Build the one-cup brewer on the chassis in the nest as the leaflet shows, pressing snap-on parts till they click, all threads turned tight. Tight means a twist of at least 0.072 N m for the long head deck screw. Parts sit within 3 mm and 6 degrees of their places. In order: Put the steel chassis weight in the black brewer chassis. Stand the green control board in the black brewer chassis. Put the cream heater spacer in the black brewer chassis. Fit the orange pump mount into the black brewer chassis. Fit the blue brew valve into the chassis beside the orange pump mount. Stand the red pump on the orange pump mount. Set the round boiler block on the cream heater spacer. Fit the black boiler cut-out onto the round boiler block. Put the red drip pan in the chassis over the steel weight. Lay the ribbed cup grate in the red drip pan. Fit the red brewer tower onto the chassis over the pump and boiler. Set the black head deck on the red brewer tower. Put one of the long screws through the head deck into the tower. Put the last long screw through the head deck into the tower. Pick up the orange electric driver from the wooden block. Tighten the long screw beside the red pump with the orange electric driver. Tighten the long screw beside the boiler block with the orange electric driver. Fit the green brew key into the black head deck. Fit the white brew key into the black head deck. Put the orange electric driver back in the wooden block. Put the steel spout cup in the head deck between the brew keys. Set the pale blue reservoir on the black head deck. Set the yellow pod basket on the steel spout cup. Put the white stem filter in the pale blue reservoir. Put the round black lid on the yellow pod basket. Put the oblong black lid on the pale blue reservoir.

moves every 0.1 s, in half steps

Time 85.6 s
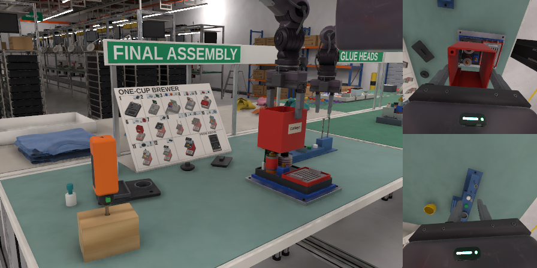C513 R622545575500600500585500447035e680444541 L562534491500600500562500422090e507428458

hold
L503508499
L504518500501502498500
L504534500
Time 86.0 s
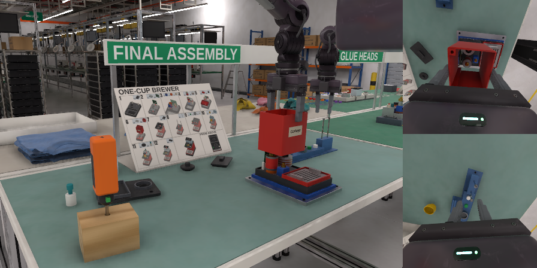C513 R623545575500600500585500447035e680444541 L563537492500600500562500421090e508430458

L503546499
L501548498
R500498496 L501538498
L499524497
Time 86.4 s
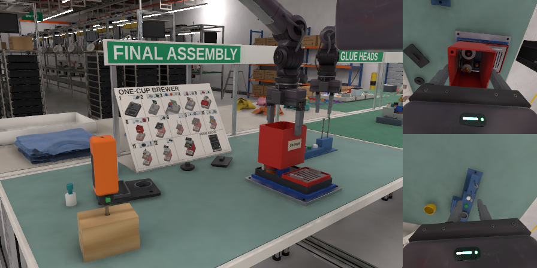C513 R622545575500600500585500447035e680444541 L563547492500600500561500421090e509436461

L500512496
L500504496
L499500497
hold
hold
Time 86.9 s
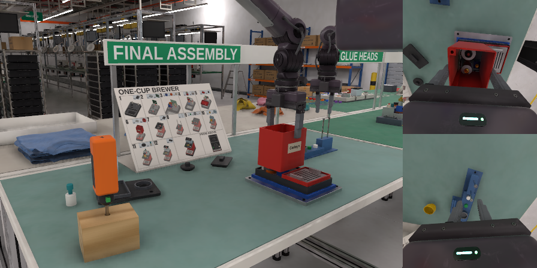C513 R623545575500600500585500447035e680444541 L563548492500600500561500421090e509437461

L498508496498500499500
L498516496496500500500
L498514496
L498508499
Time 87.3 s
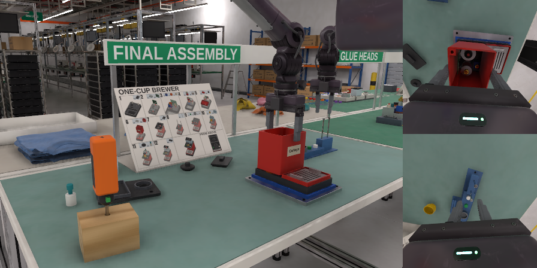C513 R623545575500600500585500447035e680444541 L563551492501600498561498421090e510439462

L501504506
L503502511
L502504508504500498500
L499504502508500498500
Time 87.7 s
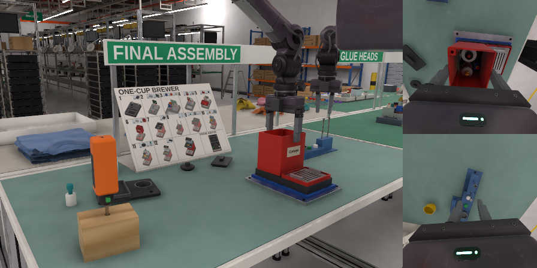C513 R623545575500600500585500447035e680444541 L563552493501600497561497421091e511440463

L500504500
hold
hold
L499502497
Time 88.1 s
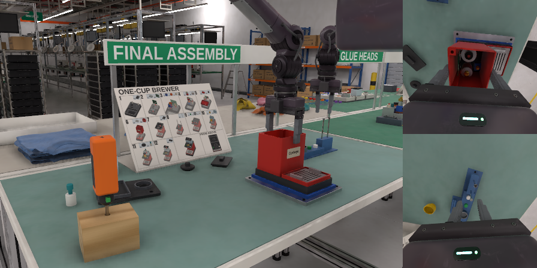C513 R622545575500600500585500447035e680444541 L563553492501600499561499421090e510440462

L500504493
L500504493
hold
L499502494500500500500
hold
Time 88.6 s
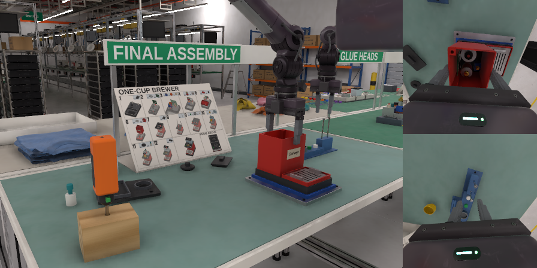C513 R623545575500600500585500447035e680444541 L563553492501600501561500421090e510441462

hold
L500500496
L500500496500500500510
hold
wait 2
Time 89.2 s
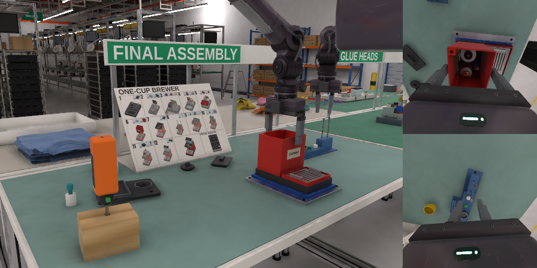C513 R623545575500600500585500447035e680444541 L563553492501600501561500421100e510441462

L499492497
L499460497
L493430496500498500475
L470442488500490500500
